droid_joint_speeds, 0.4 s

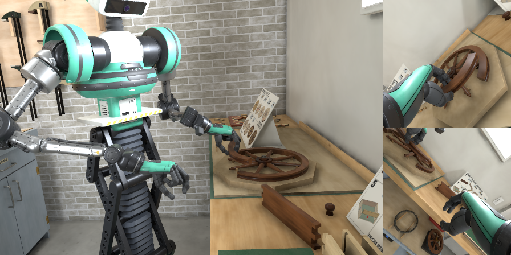R joints -5 52 -38 118 26 -18 1, 368 -103 944, 36 20 -91, 58 71 39, 26, tips 15 26 124, 24 67 125, 6 67 125, -10 40 66, -21 39 60. L joints -23 18 -24 126 -49 -90 69, 311 261 963, 9 33 -94, -68 -67 -30, 19, tips 15 -30 124, 24 -65 125, 7 -65 125, -10 -43 56, -22 -42 51. Torso joints 445. Base. Camera 986 -684 1344, -66 71 -23, 74 67 -7

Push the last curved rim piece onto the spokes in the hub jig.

[0.00, 0.00, 0.00, 0.00, 0.01, 0.00, 0.00, 0.73, 0.000, 0.000, 0.000, 0.000, 0.000, 0.000, 0.000, 0.000, 0.000, 0.000, 0.000, 0.000, 0.000, 0.000, 0.000, -0.50, 0.33, 0.07, 0.21, 0.21, 0.38, 0.18, 0.95, 0.000, 0.000, 0.000, 0.000, 0.000, 0.000, 0.000, 0.000, 0.000, 0.000, 0.000, 0.000, 0.000, 0.000, 0.000, -0.001, 0.000, 0.000, 0.000]
